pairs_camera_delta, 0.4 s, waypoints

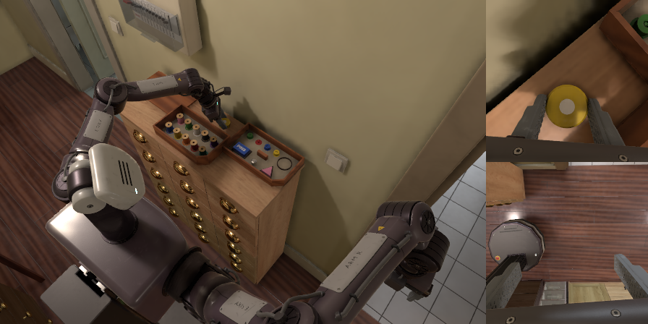R 336 276 781, 2 56 83, 80 48 -35, 110. L -81 -171 1409, 39 50 77, 7 82 -57, 48. Base. Camera 1087, -2 -56 -83

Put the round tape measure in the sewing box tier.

R: position x=+0 y=+0 z=+0 | L: position x=+40 y=-3 z=-69 rotation rx=+0.0 ry=-0.7 rz=-1.2 grip=-4 | base forward=+0 left=+0 turn_left=+0.0
